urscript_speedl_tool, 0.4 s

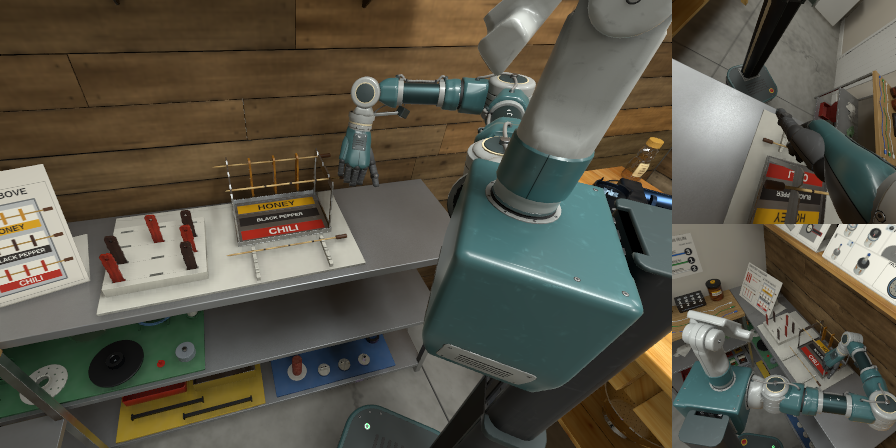R 88 550 816, -10 93 34, -1 34 -94, 0, tips 64 96 80, 22 56 85, 5 57 89, -12 54 84, -29 50 73. Base. Camera 760, 4 67 74, 100 -7 0

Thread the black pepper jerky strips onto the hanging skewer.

speedl(in_tool([0.006, 0.007, 0.121, 0.04, -0.19, -0.57]), a=5)
rq_move(255)
set_thumb([0.000, 0.000, 0.000])
set_index([0.000, 0.000, 0.000])
set_middle([0.000, 0.000, 0.000])
set_ring([0.000, 0.000, 0.000])
set_little([0.000, 0.000, 0.000])
set_base([0.000, 0.000, 0.000])
